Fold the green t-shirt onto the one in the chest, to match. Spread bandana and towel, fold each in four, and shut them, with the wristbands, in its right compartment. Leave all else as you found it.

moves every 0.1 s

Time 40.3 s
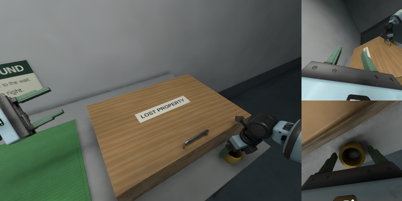C540 R594648331494599510597504525094e632569261 L433563325580488559549570448060e358576222 E500540

R500456499501501499500
R501447499
R500452497500501500497
R494462496501507502500
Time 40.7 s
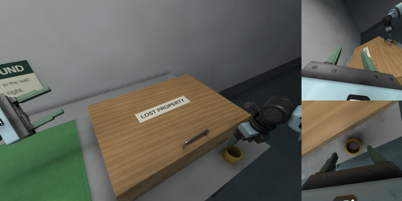C540 R593626330494599512597503522091e635562259 L433563325580488559549570448060e358576222 E500540

R488472495502513505497
R485477494503516507500
R485478494503517507497
R485478494503517506500
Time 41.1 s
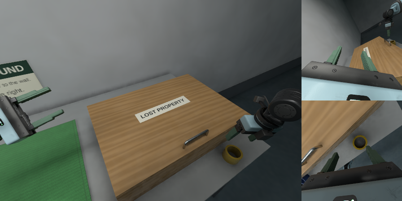C540 R586615328489598519599512498085e637559255 L433563325580488559549570448060e358576222 E500540

R485477495503516506497
R486477495504516506500
R485479495503517507497e503492496
R481486495502516508500
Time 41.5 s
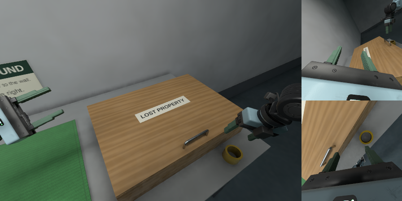C540 R581607326486595527595521477079e639556253 L433563325580488559549570448060e358576222 E500540

R477493496502515509497
R476496497502515510500
R476496497501515511497
R476497497501515510500
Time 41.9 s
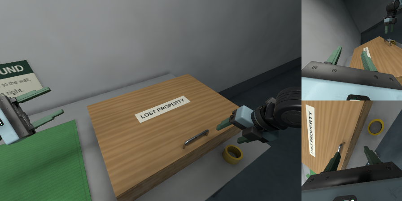C540 R570604324479592533584535457073e638557254 L433562325580488559549570448060e358576222 E500540

R476496497501515510497
R476496497502515510500
R476496497502516510497
R476496497501516510500
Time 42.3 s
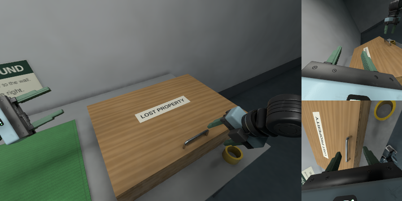C540 R558602323474587542563548439067e636559257 L433562325580488559549570448060e358576222 E500540

R477496497501515510497
R477497497502515510500
R478498498502514510497e492507511
R482509505501509506500e490509513
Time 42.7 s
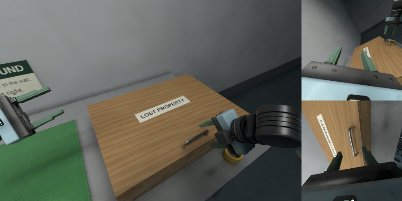C540 R549601323472582550541558429061e633563262 L433562325580488559549570448060e358576222 E500540

R488519512500503502497
R494516510
R499506504500500500497
hold
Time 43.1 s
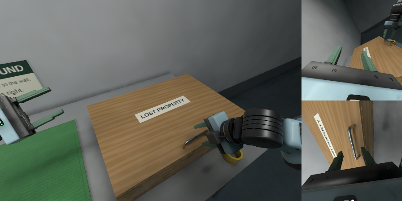C540 R546607326472582551540558429055e630566265 L433563325580488559549570448060e358576222 E500540

R500500499500500500497
R500500500
R500500500500500500497
hold
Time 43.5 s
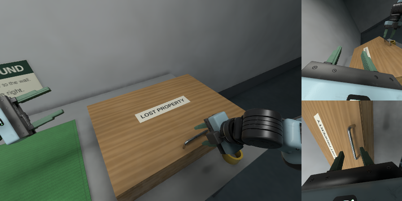C540 R546607326472582551540558429049e630566265 L433563325580488559549570448060e358576222 E500540

R500500500500500500497
hold
R500500500500500500497
hold
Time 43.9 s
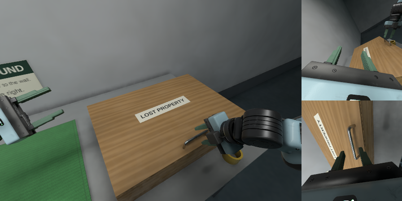C540 R546607326472582551540558429043e630566265 L433563325580488559549570448060e358576222 E500540

R500500500500500500497
R500503501500500500495
R498508504500500500495
R497511506500499500495
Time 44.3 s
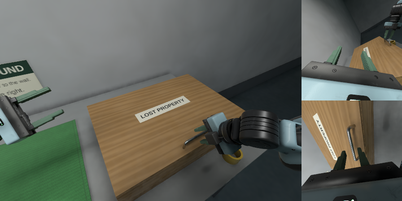C540 R546609327472582550540558429033e630567265 L433563325580488559549570448060e358576222 E500540

R497512506
R497511506
R497511506
R496510506
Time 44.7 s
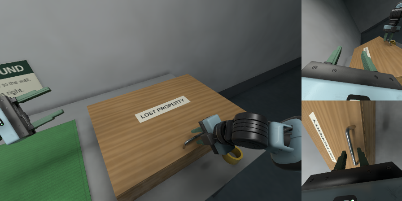C540 R545614329472582550541557429033e628570267 L433563325580488559549570448060e358576222 E500540

R496510506
R498508505
R499504502
hold
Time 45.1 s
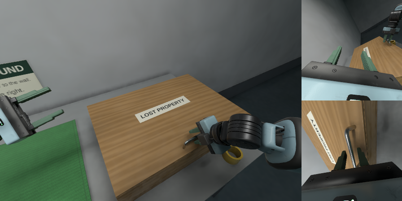C540 R544617331472582550541558429033e627572268 L433563325580488559549570448060e358576222 E500540

hold
R500500500499500500495
hold
R500499500500500501495
hold
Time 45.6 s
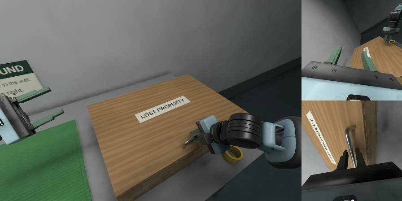C540 R544617331472582550540557429023e627572268 L433563325580488559549570448060e358576222 E500540

R500500500500500500495
hold
R500500500500500500495
hold
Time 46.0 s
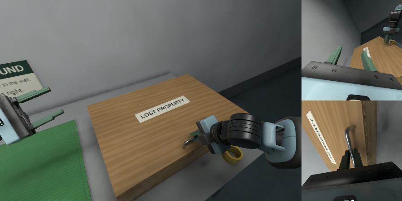C540 R544617331472582550540557429013e627572268 L433563325580488559549570448060e358576222 E500540

R500500500500500500496
hold
R499499501500500500497
hold
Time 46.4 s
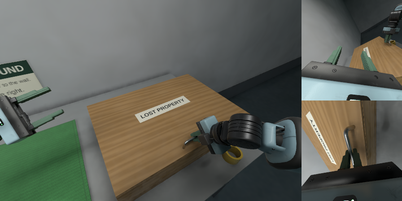C540 R544617331472582550540557428010e627572268 L433562325580488559549570448060e358576222 E500540

hold
hold
R499495502502499499500
R498491503
R498486504503499500500
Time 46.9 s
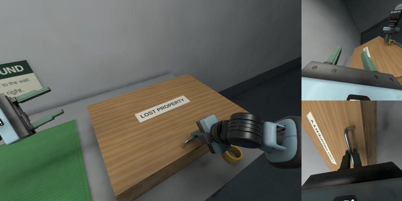C540 R544615331472582550540557428010e627571268 L433562325580488559549570448060e357576222 E500540

R498483504
R497479505503499501500
R497475506504498501500
R496473506504498501500
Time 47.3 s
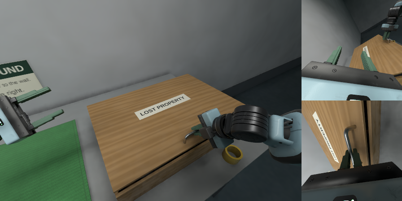C540 R543609332471580552539559430010e627569269 L433562325580488559549570448060e357576222 E500540

R496471507504499501505
R495467509504499501500
R494466509505498502500
R495477507
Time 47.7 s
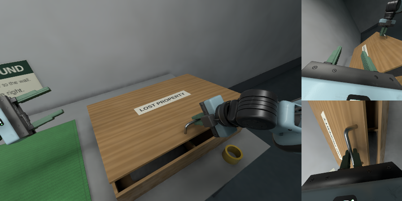C540 R541595335469577556537564432010e626565271 L433562325580488559549570448060e358576222 E500540

hold
R498496502
hold
R498494503 L499500501
R495481507503498501500 L500499504
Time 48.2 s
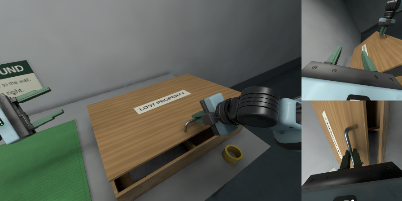C540 R541594335469577556537564433010e626565272 L433562325580488559549570448060e357576223 E500540

R492467512505498502500e496486509 L500498507499500499500
R491462514505498502500 L499498507498500499500e501502506
R490464514505498501500 L498498505e501503504
R490464515505499501500 L497497504499500499500e500502501
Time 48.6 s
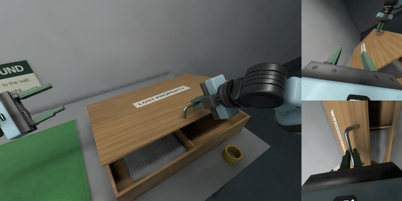C540 R538579340467573560536568436010e624559276 L433561327580488559550568446060e358576225 E500540

R489465516504499502500 L497497503498500499500e500501502
R488465517504498502500 L498497503498500499500e500500502
R488467517504498501500 L498498504e501502503
R487467518504498501500 L497497504499500499500e501501502
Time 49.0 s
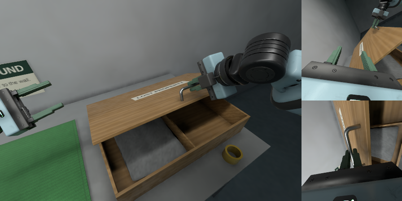C540 R535567346466571562534571438010e619554282 L432560329580488559550567445060e358577226 E500540

R486468518503498501500 L497497503498500499500e500500502
R486468519503498501500 L497498503e500501502
R485469519504498502500 L497498504499500499500e501502503
R484469520 L497496504499500499500e501501503
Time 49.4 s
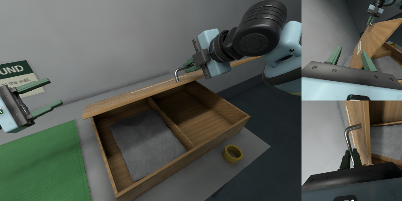C540 R530554354464568564533573441010e612548288 L432559330580489559551565444060e358577227 E500540

R484471520504498501500 L497497503498500499500e500501502
R483472521504498501500 L497498503e500502502
R482472522504499501500 L497497503499500499500e500501502
R482472522503498501500 L497497503499500499500e501501502
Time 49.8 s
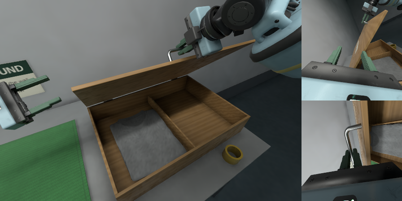C540 R524542365464565567532576443010e603543293 L431557331580489559552563442060e358578228 E500540

R481474522 L497498503498499499500e501502502
R481475522 L497497503e501502503
R481477520502498500500 L497497503499500499500e501501503
R486484512 Le501500502
